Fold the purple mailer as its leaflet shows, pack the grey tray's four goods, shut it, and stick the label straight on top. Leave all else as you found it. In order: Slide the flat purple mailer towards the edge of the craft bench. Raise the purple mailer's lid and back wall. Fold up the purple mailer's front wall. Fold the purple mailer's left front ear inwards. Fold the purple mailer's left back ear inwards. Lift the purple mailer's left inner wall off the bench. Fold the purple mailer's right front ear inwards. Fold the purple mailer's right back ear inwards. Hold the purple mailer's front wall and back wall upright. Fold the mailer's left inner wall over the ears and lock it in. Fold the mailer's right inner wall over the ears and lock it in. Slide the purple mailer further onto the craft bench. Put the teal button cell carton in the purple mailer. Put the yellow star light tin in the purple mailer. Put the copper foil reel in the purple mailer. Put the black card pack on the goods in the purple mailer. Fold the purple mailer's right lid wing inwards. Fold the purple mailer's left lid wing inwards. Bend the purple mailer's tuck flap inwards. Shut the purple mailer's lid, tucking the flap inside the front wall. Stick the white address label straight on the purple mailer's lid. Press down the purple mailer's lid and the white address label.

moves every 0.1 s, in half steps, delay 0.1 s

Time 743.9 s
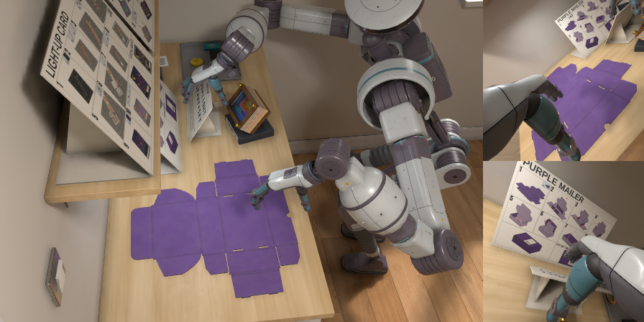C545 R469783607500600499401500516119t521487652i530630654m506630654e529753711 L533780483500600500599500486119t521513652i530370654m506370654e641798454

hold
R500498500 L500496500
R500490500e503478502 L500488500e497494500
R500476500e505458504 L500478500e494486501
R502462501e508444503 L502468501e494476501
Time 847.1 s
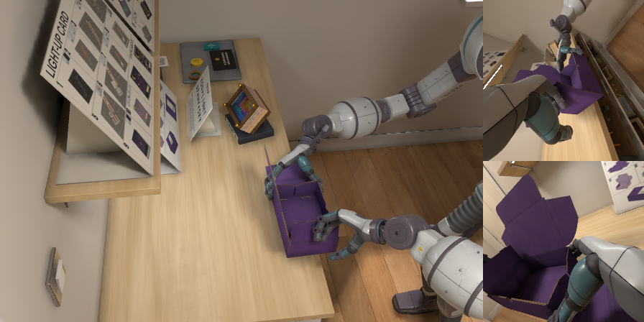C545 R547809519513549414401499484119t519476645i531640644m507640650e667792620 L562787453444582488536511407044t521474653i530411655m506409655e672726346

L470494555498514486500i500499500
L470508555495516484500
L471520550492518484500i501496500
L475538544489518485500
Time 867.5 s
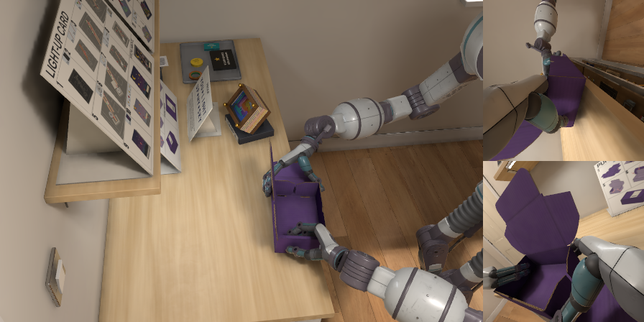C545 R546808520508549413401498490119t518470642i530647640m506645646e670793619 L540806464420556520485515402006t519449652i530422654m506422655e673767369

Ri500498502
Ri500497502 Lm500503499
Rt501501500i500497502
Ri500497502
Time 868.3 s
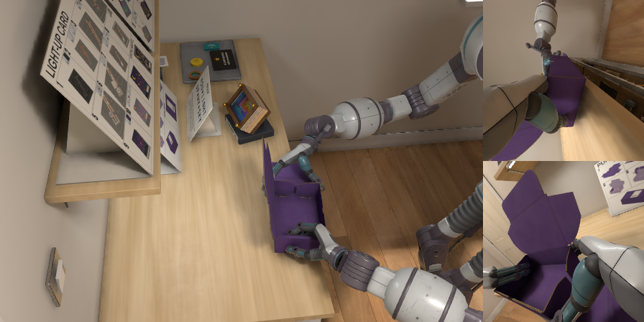C545 R546808520508549413401498489119t518469641i530644643m506646645e670793619 L540806464420556521485515402006t518449652i530422654m506422655e673767369

L500506500
Rt501500500 L500512500
Ri500501500 L500516500
L500520500t500495499
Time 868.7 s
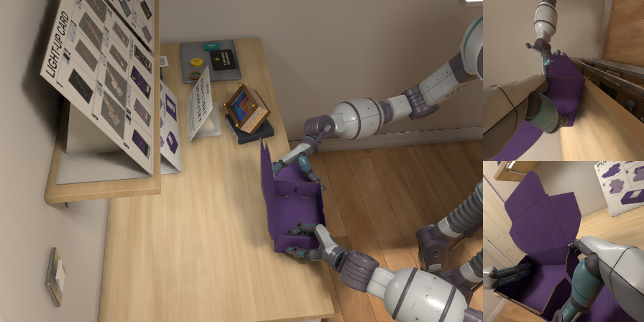C545 R546808520508549413401498490119t519467640i530642643m506646645e670793619 L540806464420556521485515402006t518448652i530422654m506422655e673767369

Rt500501500 L500524500
L502526501
L503530500t505494498
Rt500501500 L503530500
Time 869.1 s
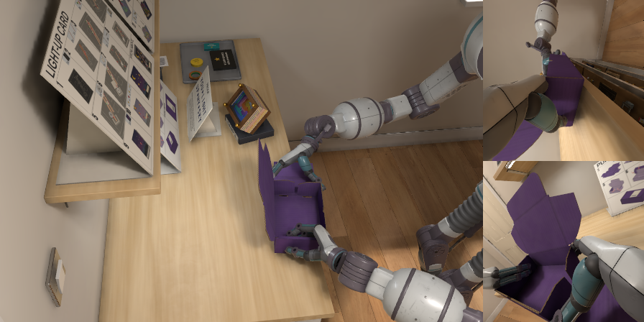C545 R546808520508549413401498490119t519468641i530644643m506646645e670793619 L540807464421558521486516402006t516448652i530422654m506421655e673768370

L503532500
Rt501500500
L504530501
L503532502
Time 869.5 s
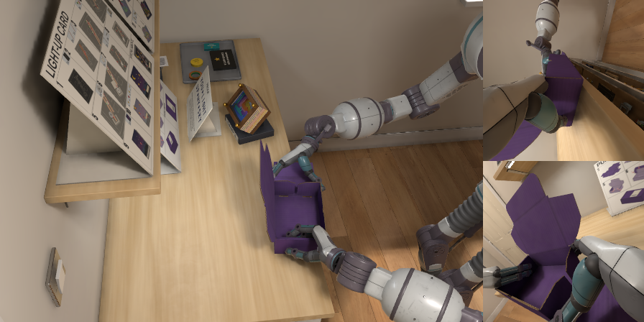C545 R546808520508549413401499490119t519469641i530644643m506646645e670793619 L540808464423560521487517402006t518448651i530422654m506421655e672767370

hold
Ri501500500
hold
Rt501499500
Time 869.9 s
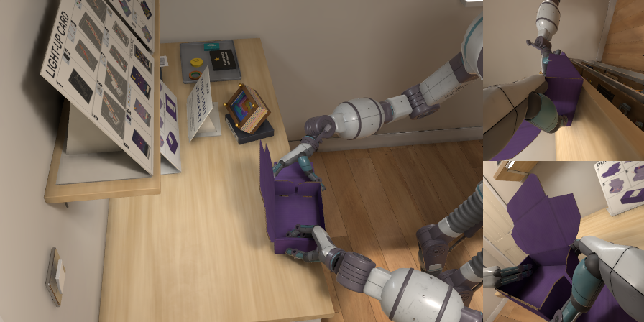C545 R546808520508549413401498490119t519469641i530644643m506646645e670793619 L540809464424561521487517402006t518447651i530422654m506421655e671767370

hold
Rt501493495i500507495m500507494 L503530502
Rt501494495i500512492m500508493 L503532502
Ri500513491
Rt501500498i500510492m500503497
Rt501500499i500506495
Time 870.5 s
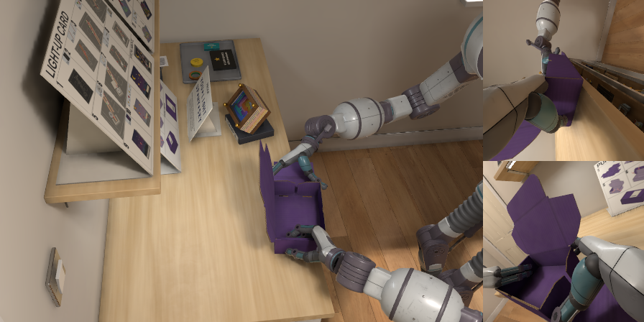C545 R546808520508549413401498490119t520462636i530654636m506653638e670793619 L540809464424561521487517402006t518447651i530422654m506421655e671767370

Ri500499500
Ri500496504
R497500500
R502494511i500497503
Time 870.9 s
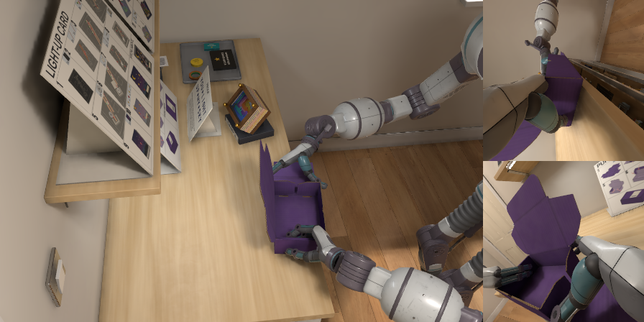C545 R546808520508549413401498490119t521462635i530657633m506654637e670793619 L540808463423561520486515402006t519447651i530422654m506421655e671767370

R504486525
R503478537
R499474542
R497478538
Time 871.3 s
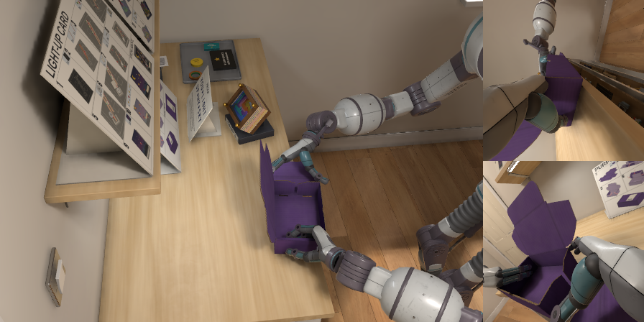C545 R547805525508549413401498490119t521462635i530654636m506654637e672791623 L540808463423561520486515402006t519447651i530421654m506421655e671766369

R496484529
R495490516
hold
hold
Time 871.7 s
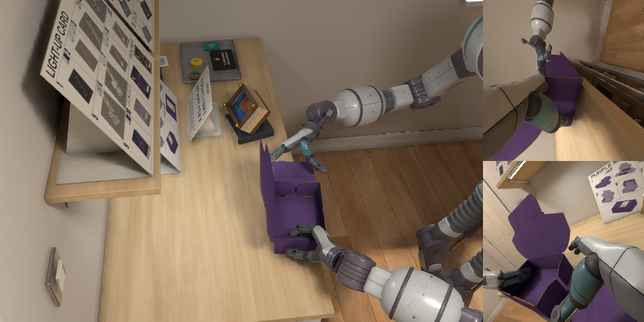C545 R548801531508549413401498490119t521462635i530654636m506654637e672788628 L540808463423561520486515402006t519447651i530421654m506421655e671767369

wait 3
R494504495
hold
R492504497
hold
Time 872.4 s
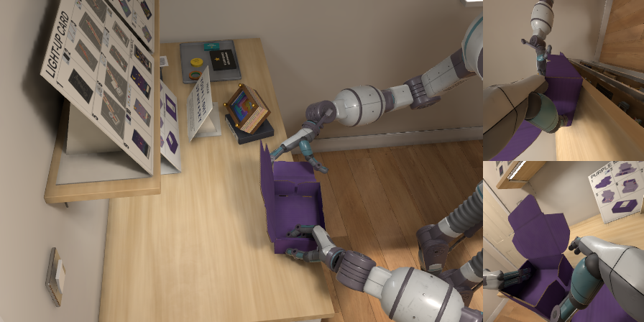C545 R547801531508549413401498490119t521462635i530654636m506654637e672788627 L540808463423561520486515402006t519447651i530421654m506421655e671766369

hold
hold
Re496492512
R497504498e489476532
Re481464546
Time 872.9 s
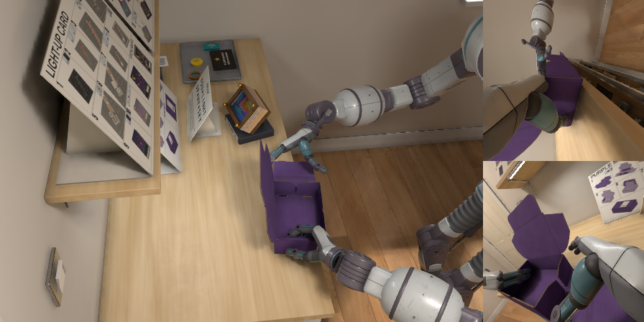C545 R547801531508549413401498490119t521462635i530654636m506654637e672788628 L540808463423561520486515402006t519447651i530421654m506421655e671767369

Re477458548
Re478460543
hold
R498504499e493488512
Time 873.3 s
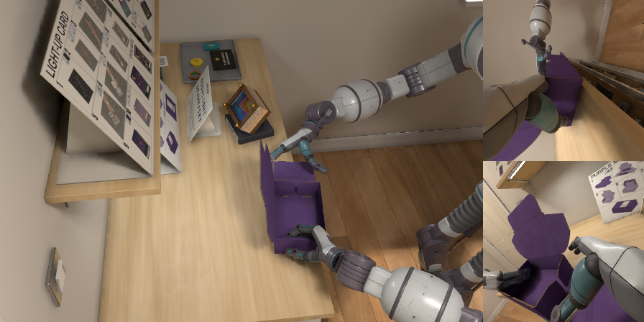C545 R547801531508549413401498490119t521462635i530654636m506654637e667780637 L540808463423561520486515402006t519447651i530421654m506421655e671766369

hold
hold
hold
hold
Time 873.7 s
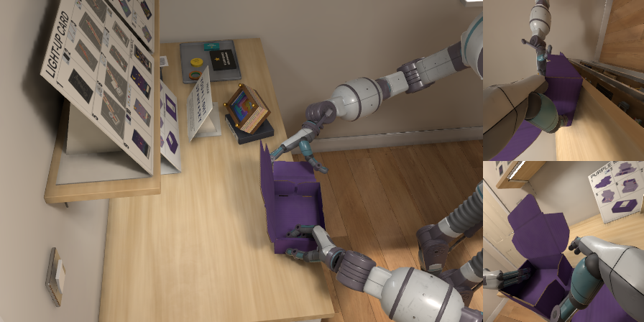C545 R547801531508549413401498490119t521462635i530654636m506654637e667778639 L540808463423561520486515402006t519447651i530421654m506421655e671767369

Rt500501502i500497503m500499501
Rt501507507i500491509m500495505
Rt500514512i500484513m500487511
Rt500519513i500482513m500482514
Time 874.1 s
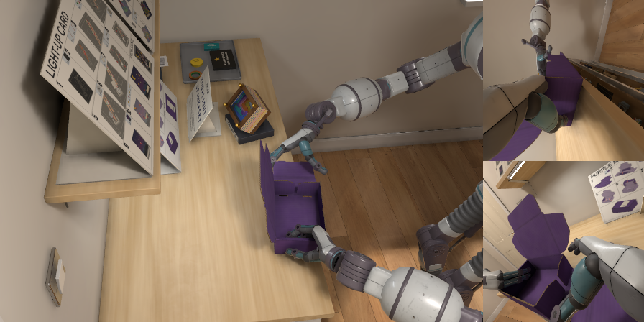C545 R547801531508549413401498490119t522466640i530650642m506652640e667778639 L540808463423561520486515402006t519447651i530421654m506421655e671767369

Rt499518510i500483510m500487510
Rt501511505m500487507
Rt500505502
hold
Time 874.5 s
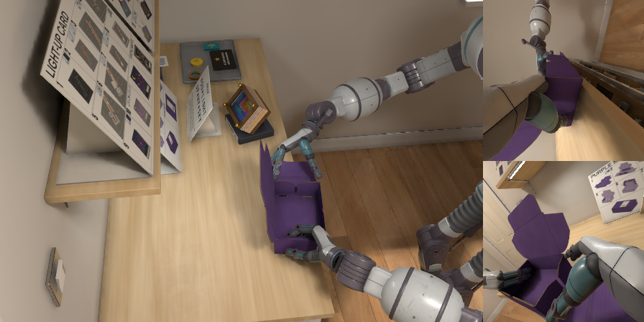C545 R547801531508549413401498490119t522485651i530631653m506634653e667778639 L540808463423561520486515402006t519447651i530421654m506421655e671767369

Rt500502501i500495502m500497501
R498502499504502501500t500505501i500492501m500495500
R503500502509506501500t500508502i500489501m500492500
R509494509518510503500t500510501i500489500m500490500
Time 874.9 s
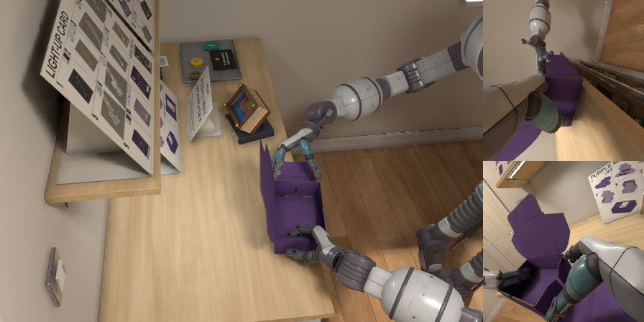C545 R547801531507550414400497491117t522488652i530623655m506627654e667778639 L540808463423561520486515402006t519447651i530421654m506421655e671767369

R513492512525514506500t500511501i500490500m500489500
R517488515531516508500t500509500i500490500m500489500
R518490516533518509500i500490500m500489500
R517488517533518509500t499503498i500489500m500489500
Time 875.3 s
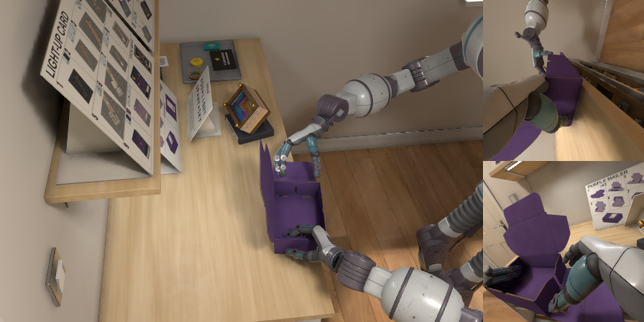C545 R550799535496565424400494500090t522502654i530610655m506614654e672778641 L540808463423561520486515402006t519447651i530421654m506421655e671767370

R517490515534518508500t499505499i500496500m500489500
R517488515534518508500t500508500i500496500m500495500
R517490515536520509500t500510500i500497500m500495500
R517490515536520509500t500501500i500499500m500499500
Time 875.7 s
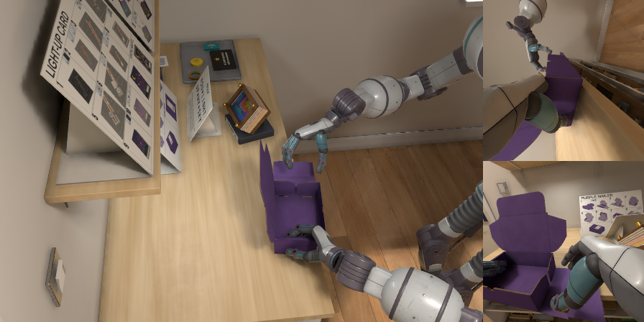C545 R554797539483580442402486511074t521508653i530602655m506603654e679783635 L540808463423561520486515402006t519447651i530421654m506421655e671767370

R517492515534518508500t500504500i500496500m500497500
R517492515534518508500t500501500i500499500m500499500
R517494515536518509500t500505500e505520469
R519498511533518512500t500502500i500499500m500499500e511520471
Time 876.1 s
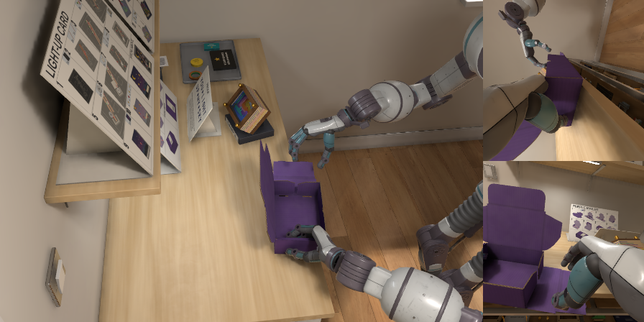C545 R558794544471589465405476520067t521512653i530599655m506601655e683789629 L540808463423561520486515402006t519447651i530421654m506421655e671767370

R517504510531516515500t500506500i500497500m500498500e526518472
R520516507526512522500t500502500i500501500m499500500e550516475
R519526504523506529500
R519536504521504533500m500501500
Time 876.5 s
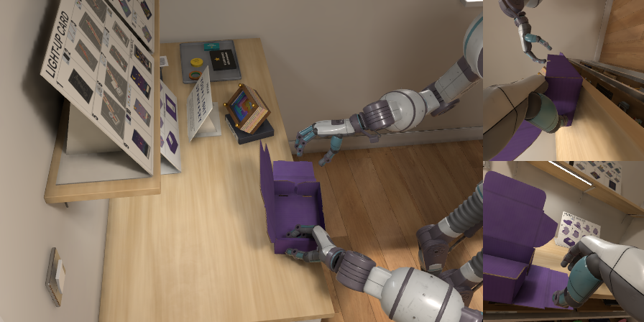C545 R561795548456589487411460523062t521516653i530599655m506600655e688792623 L540808463423561520486515402006t519447651i530421654m506421655e671766369

R518536503518504533500
R516534502517504535500
R516536502518502536500e591506457
R516536502518502536500e585506451
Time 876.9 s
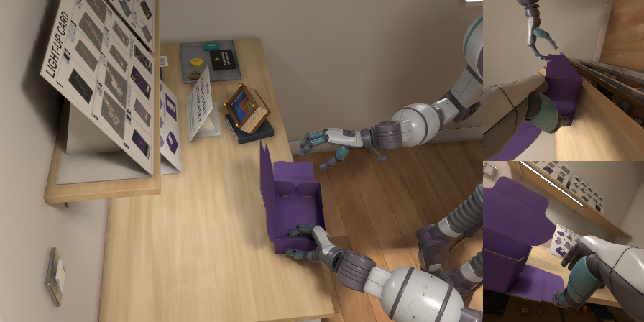C545 R565800549436577499424437518064t521516653i530600655m506600655e706794617 L540808463423561520486515402006t519447651i530421654m506421655e671767370

R515538503520502534500e580506445
R512540504520504534500e567506445
R512540504518504533500
R510540503518502533500
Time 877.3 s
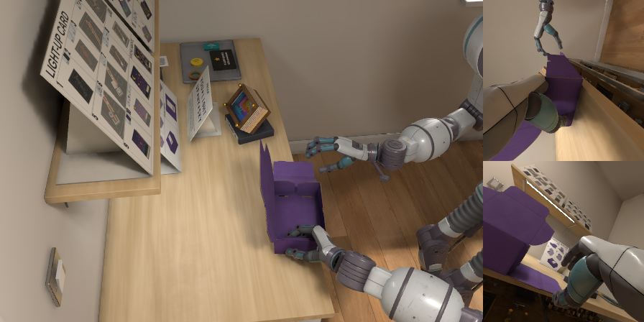C545 R568806551419558510443419509064t521516653i530600655m506600655e722795608 L540808463423561520486515402006t519447651i530421654m506421655e671767370

R509540501518502533500
R508538503517502535500
R505536504518502533500
R485528504514502525500
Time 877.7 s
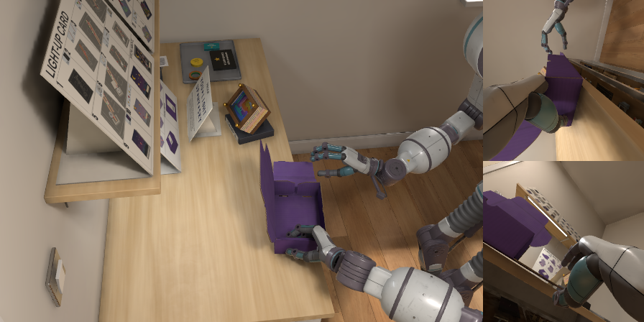C545 R570811552408535516464407499064t521516653i530600655m506600655e722795608 L540808463423561520486515402006t519447651i530421654m506421655e671766370

R462516502508502513500
R448506499
R451504499
R467502501500500500500
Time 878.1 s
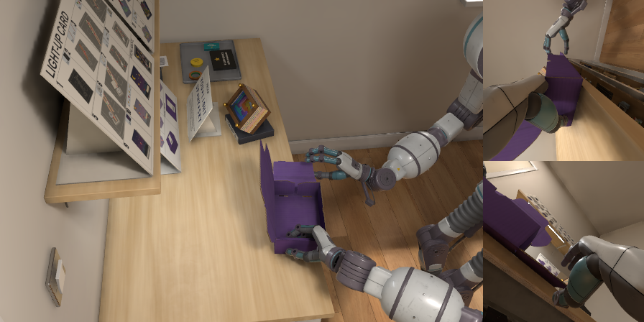C545 R563813553405525519473404495064t521516653i530600655m506600655e713796610 L540808463423561520486515402006t519447651i530421654m506421655e671766370

hold
R496504499
R497504498501500498500
hold
R497500498
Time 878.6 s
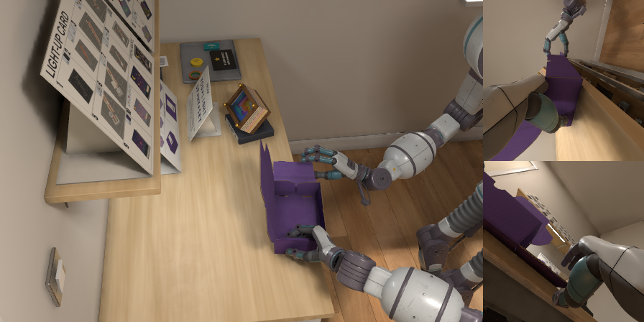C545 R561813553405525519473404495064t521516653i530600655m506600655e710797609 L540808463423561520486515402006t519447651i530421654m506421655e671766370

R496484495507500498500e511502495
R493460490515500496500
R491444481526500492500
R487436473534502490500
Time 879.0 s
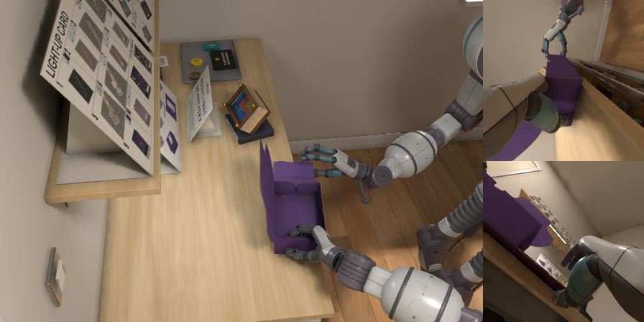C545 R561809552405526520472405490064t521516653i530600655m506600655e711798609 L540808463423561520486515402006t519447651i530421654m506421655e671767369

R488438466538502488500
R485440459538502488500 L504534505
R485446452538502488500e521522421 L504534505
R486452448540502489500e514522413
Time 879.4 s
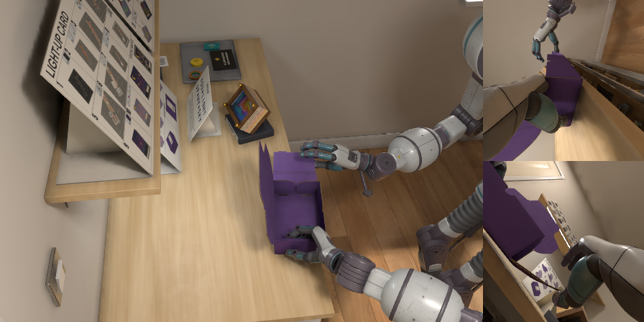C545 R558796547408527529464413467065t521515653i530600655m506600655e715800601 L540809463424562521487517402006t519447651i530421654m506421655e671767370

R486456441540502489500t501502500e496520435 L504536505
R486460438538502488500e468516466
R485468429538502488500t502502500e452516477
R485476425537504490500t502502500e433514493
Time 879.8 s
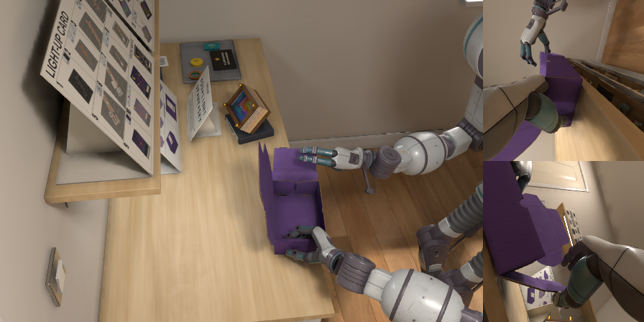C545 R556787535411525538456429445065t520515653i530600655m506600655e714804587 L540809463424562521487517402006t519448652i530422654m506422655e671767370

R488484432533504492500e435512497
R489490450526502492500t502503500
R496500482508500496500
R502506514492498501500
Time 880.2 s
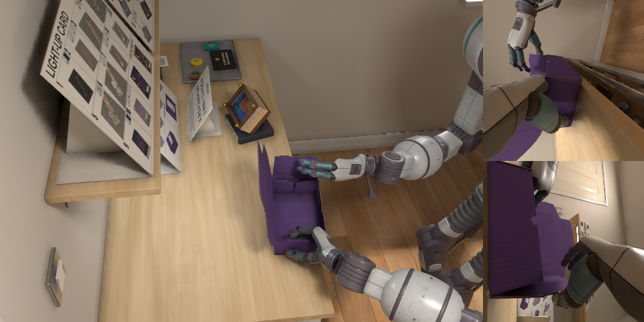C545 R555782523414521546451446432065t522515653i530600655m506600655e703806585 L540809463424561521486516402006t519448652i530422654m506422655e671767369

R513514544479496505500
R521516560472496507500e554480544 L503536510
R546512553475496507500
R571502532485498504500t500500501
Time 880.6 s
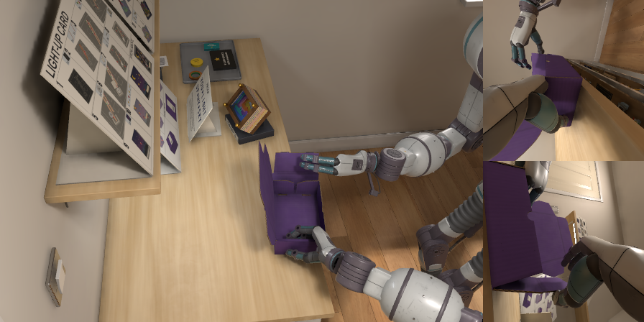C545 R558784530412524541454437438063t522517653i530600655m506600655e709804590 L540809463424561521486515402006t519448652i530422654m506422655e671766369

R572496513
R552496503t499499500
R524500500
hold
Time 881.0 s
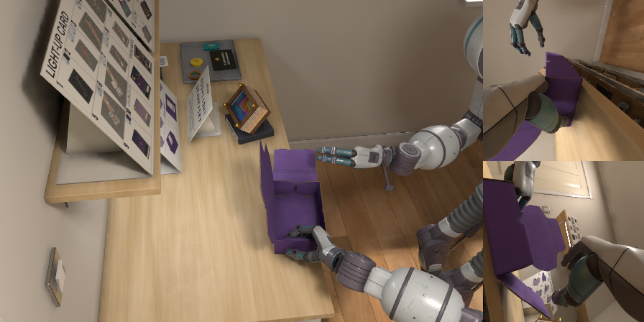C545 R572783534411525538456432441063t522517654i530600655m506600655e723799597 L540808463423561520486515402006t519448652i530422654m506422655e671766370

hold
hold
R498514516503496492500t500501500i500499500m500499500 L504536505
R503526537507490483500t500505500i500496500m500495500
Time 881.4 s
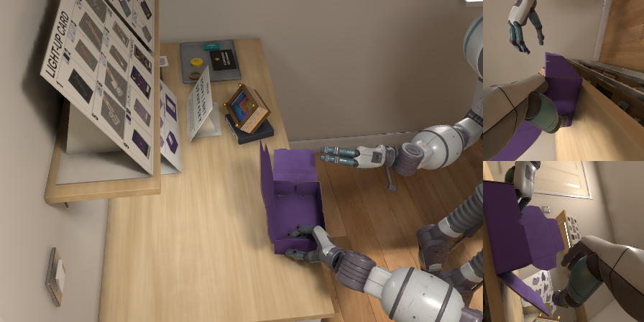C545 R573783534411525539456432441064t522516653i530600655m506600655e724798597 L540808463423561520485514402006t520448652i530422654m506422655e671766369

R506536559512484477500i500492500e501456607 L502536507
R508542570514480471500t499505500i500495500m500495500e491440635
R508548578514480468500t499504500i500494500m500495500e483428641
R506548576515480466500t500504500m500495500e476418638
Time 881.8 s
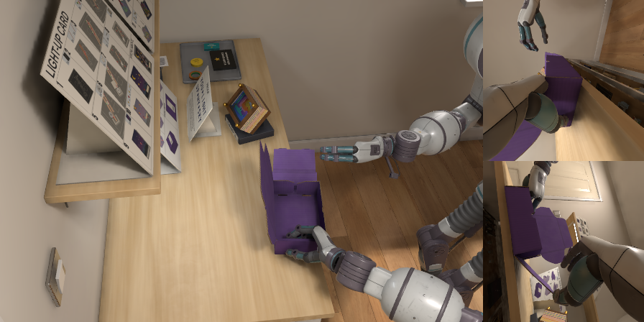C545 R575790545412535532453444432054t522521653i530594655m506596655e725790615 L540808463423561520486515402006t519448652i530422654m506422655e671766369

R501550573515480466500t500504500e460410639
R497550572515480466500t500502500i500497500m500499500e447400634
R493554571515480466500t500505499i500495499m500498499e437394627
R489552569515480466500t500500499i500499500m500499500e425388616
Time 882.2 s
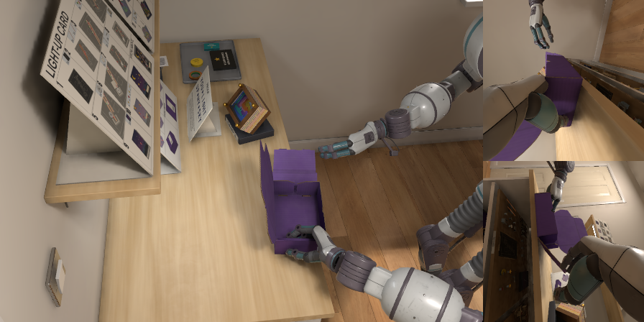C545 R576800560418552524453462421045t521525653i530590655m506591655e718772643 L540808463423561520486514402006t519448652i530422654m506422655e671766369

R484550563512482467500t500501500i500501500e407384608
R474542553511484471500i500503500
R458528527506490482500t500500501
R444512502503496492500
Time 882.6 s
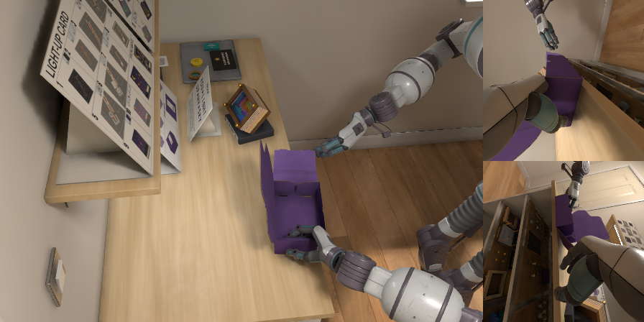C545 R574810573427566519458479412043t521526653i530589655m506590654e701750665 L540808463423561520486514402006t519448652i530422654m506422655e671767369

R444504489
R451500486
R469502492
hold
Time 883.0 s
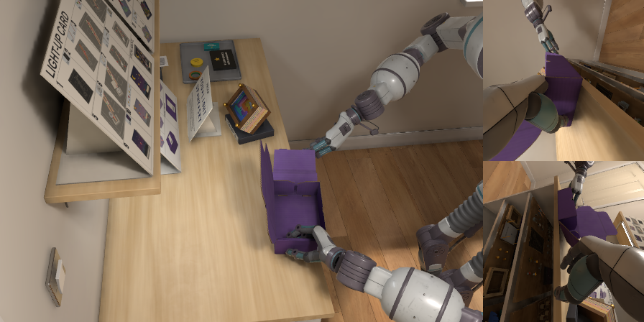C545 R564811573429568519458482411044t521526654i530590654m506590654e688749666 L540808463423561520486514402006t520448652i530422654m506422655e671766369

hold
hold
R495496476500498497500
R490490456499496494500
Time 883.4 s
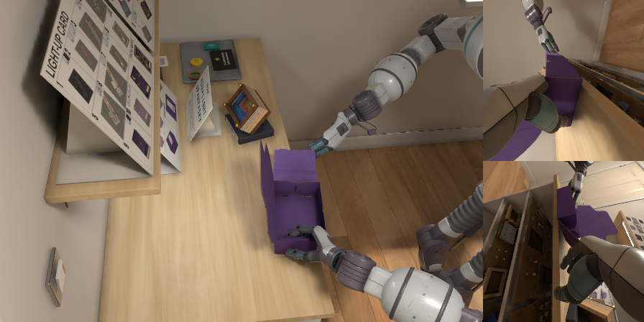C545 R563811573429568519458482411044t521526654i530590654m506590654e687749666 L540808463423561520486514402006t519448652i530422654m506422655e671766369

R486486441500496493500
R488486439502496494500
R489484437500494493500
R488480442500494493500m500501500
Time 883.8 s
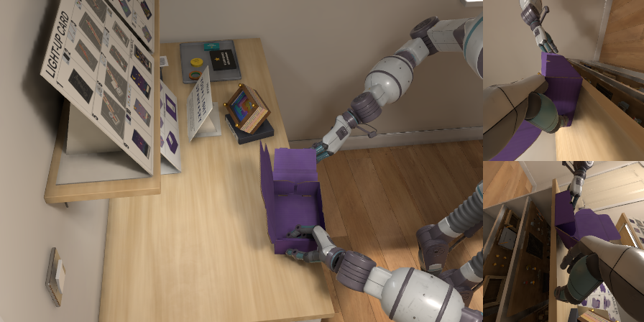C545 R561808562431570518460483410044t521526654i530590654m506590654e678752664 L540808463423561520486514402006t520448652i530422654m506422655e671766369

R485470449500492490500
R483460455500490490500
R481454461498490489500
R481454461498490489500
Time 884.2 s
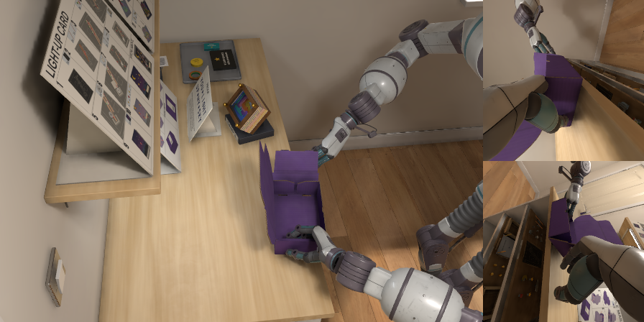C545 R559802552434574514464485408044t521526654i530590654m506590654e667752661 L540809463424561520486515402006t519448652i530422654m506422655e671767369

R482458457498488489500
R482464450500488490500
R482470447500490490500m499500500
R481474444500490490500 L504536505
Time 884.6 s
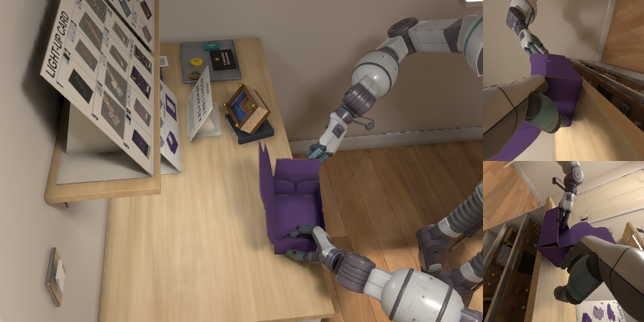C545 R556793543438578509470487405044t521526654i530590654m506590654e655750660 L540809463424562521487517402006t519448652i530422654m506422655e671767370

R481480444500488490500
R480486443501488488500
R476492441502488487500
R473498438503486485500m501500500
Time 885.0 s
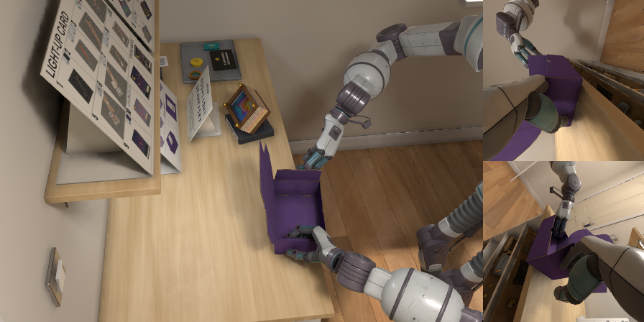C545 R553788532443582505476489403043t521526654i530589654m505590654e643752653 L540809463424561521486516402006t519448652i530422654m506422655e671767370

R473512438506482485500
R474524441511480485500i501506502
R475542452515482486500i501508502 L502538504
R477552464517486487500
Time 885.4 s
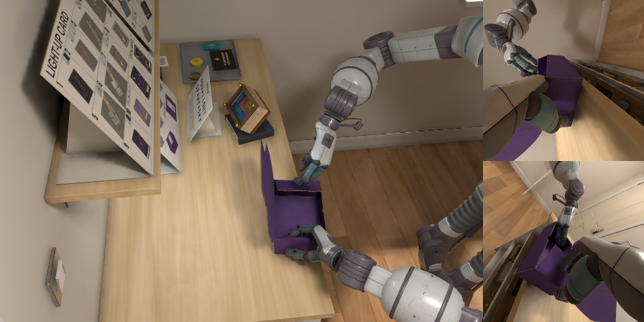C545 R549789520451587502487495401042t521526654i530586654m506590654e629755643 L540808463422560519485512402006t520448652i530422654m506422655e671766369

R481556481515492489500i500505501 L502538504
R486550495513496492500i500503500
R490534500508498496500 L505540504
R492522497t503504499i500500499 L505538504
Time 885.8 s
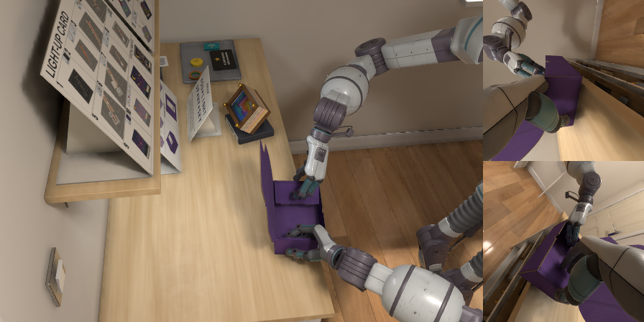C545 R547798516457590508494507400049t519522654i530593655m506590654e622756635 L540807463421558518484508402006t523448652i530422654m506422655e670765368

Rt502505499
Ri500498500
R494508498t502508499i500497500m500498500
R490518500506502499500t502519497i500489499m500495499
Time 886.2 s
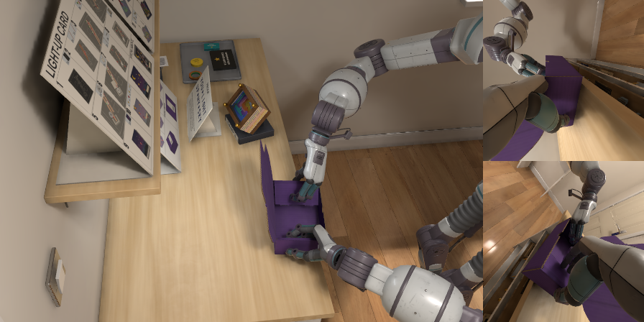C545 R547800516457590509495508400049t520522653i530593655m506590654e621757635 L540807463421558518484509402006t523448652i530422654m506422655e671765368

R483528503509506501500t503532493i500481496m500491497
R479534505512508504500t504538489i499477494m500490496
R480536503513506502500
R483536500512504501500t505531490i500487496m500492499
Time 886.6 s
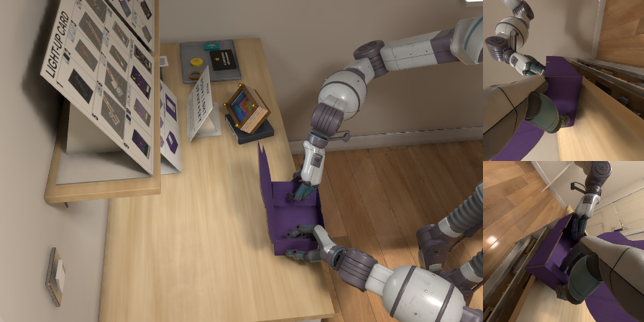C545 R545803518457589515492513401026t520534652i530579652m506582652e621758633 L539807463421558518485509402006t523450652i530423654m506423654e671765368

R484534495510504503500t506527491i500491498
R486534499t505527491i500490497
Rm500498500 L506538509515500503500
R486532502504502498500 L506540509
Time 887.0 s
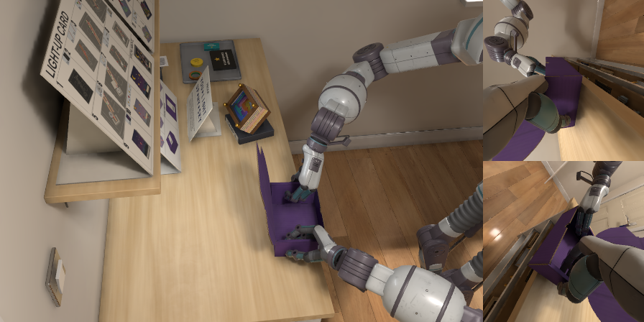C545 R543805519455587522489519402016t519538651i529575651m506575651e619759631 L539807462420558517485508401007t525450653i530423654m506424654e670765369

hold
L509542509
hold
hold
